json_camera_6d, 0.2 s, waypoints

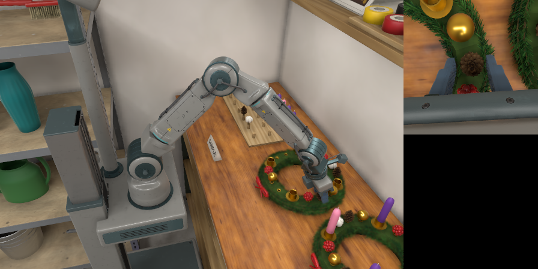R 410 205 1094, 35 69 63, 24 59 -77, 41. Base. Camera 909, -2 -79 -61
{"arm": {"position": [0.410, 0.205, 1.094], "rotation": [0.905, -0.423, -0.047, 0.235, 0.590, -0.772], "gripper": 0.041}, "base": [0.000, 0.000, 0.000]}

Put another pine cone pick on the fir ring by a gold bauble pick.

{"arm": {"position": [0.394, 0.178, 1.080], "rotation": [0.904, -0.425, -0.044, 0.239, 0.589, -0.772], "gripper": 0.041}, "base": [0.000, 0.000, 0.000]}
